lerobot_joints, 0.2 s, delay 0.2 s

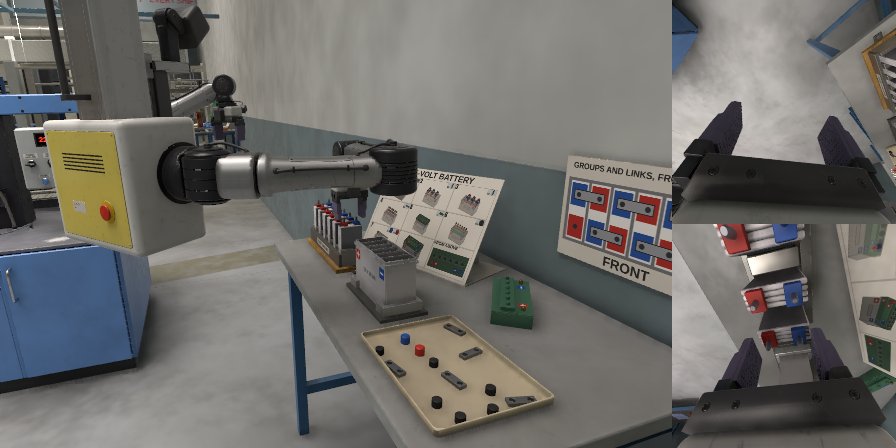R joints 90 60 -90 113 90 -90 2, 475 -303 165, 0 0 -100, 78 -63 0, 62. L joints 99 39 -71 88 97 -115 52, 548 232 368, 0 0 -100, 0 -100 0, 94. Torso joints 280. Base. Camera -563 -929 477, 81 52 -27, 54 -84 -3
{"right_j1.pos": 90.1, "right_j2.pos": 60.0, "right_j3.pos": -90.1, "right_j4.pos": 113.0, "right_j5.pos": 89.9, "right_j6.pos": -90.2, "right_j7.pos": 1.7, "right_grip.pos": 66, "left_j1.pos": 99.3, "left_j2.pos": 38.7, "left_j3.pos": -70.7, "left_j4.pos": 88.2, "left_j5.pos": 97.2, "left_j6.pos": -115.2, "left_j7.pos": 52.4, "left_grip.pos": 100, "t1.pos": 280.1, "forward.pos": 0.0, "left.pos": 0.0, "turn_left.pos": 0.0}

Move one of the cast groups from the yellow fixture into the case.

{"right_j1.pos": 89.1, "right_j2.pos": 60.0, "right_j3.pos": -90.4, "right_j4.pos": 113.0, "right_j5.pos": 89.0, "right_j6.pos": -89.3, "right_j7.pos": 2.2, "right_grip.pos": 38, "left_j1.pos": 99.3, "left_j2.pos": 38.7, "left_j3.pos": -70.7, "left_j4.pos": 88.2, "left_j5.pos": 97.2, "left_j6.pos": -115.2, "left_j7.pos": 52.4, "left_grip.pos": 100, "t1.pos": 280.1, "forward.pos": -0.1, "left.pos": -0.1, "turn_left.pos": 0.0}
